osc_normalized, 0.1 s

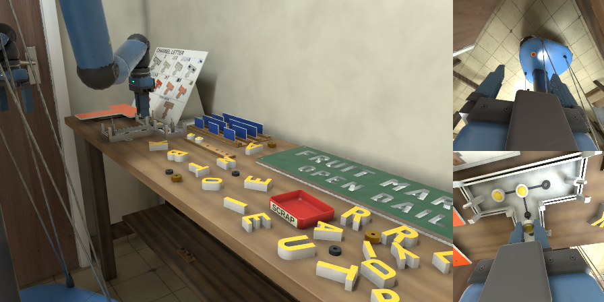R 467 -88 70, 0 0 -100, -50 -87 1, 24. L 229 231 106, 0 0 -100, 10 -100 0, 94. Base. Camera -595 -892 360, 86 40 -32, 41 -91 -1

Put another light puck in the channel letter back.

[0.004, 0.001, -0.062, 0.000, 0.000, 0.000, 1.00, 0.000, 0.000, 0.000, 0.000, 0.000, 0.000, -1.00, 0.000, 0.000, 0.000]
